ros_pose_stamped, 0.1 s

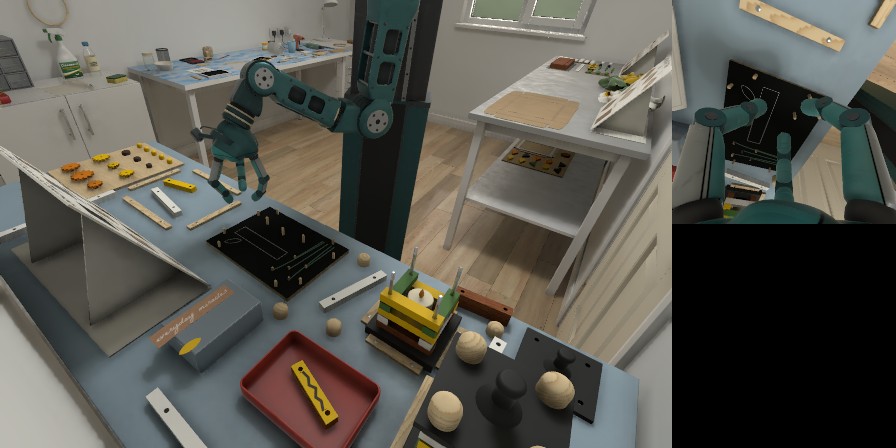R 289 -269 99, 1 1 -100, -82 58 0, 46, tips 0 -32 153, 27 16 153, -27 16 152. Base. Camera 900 75 501, -80 -16 -58, -23 97 3
pose: {position: {x: 0.2889, y: -0.2689, z: 0.0988}, orientation: {x: -0.459, y: 0.888, z: 0.001, w: 0.004}}
gripper: {position: 0.0465}
thumb: {thumb_x: 0.0000, thumb_y: -0.0315, thumb_z: 0.1528}
index: {index_x: 0.0272, index_y: 0.0157, index_z: 0.1528}
middle: {middle_x: -0.0274, middle_y: 0.0158, middle_z: 0.1520}
base: {forward: 0.0000, left: 0.0000, turn_left: 0.000}

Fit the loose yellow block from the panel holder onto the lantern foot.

pose: {position: {x: 0.2532, y: -0.3223, z: 0.0967}, orientation: {x: -0.400, y: 0.916, z: 0.000, w: 0.000}}
gripper: {position: 0.0464}
thumb: {thumb_x: 0.0000, thumb_y: -0.0321, thumb_z: 0.1524}
index: {index_x: 0.0271, index_y: 0.0162, index_z: 0.1528}
middle: {middle_x: -0.0277, middle_y: 0.0160, middle_z: 0.1520}
base: {forward: 0.0002, left: 0.0000, turn_left: 0.000}
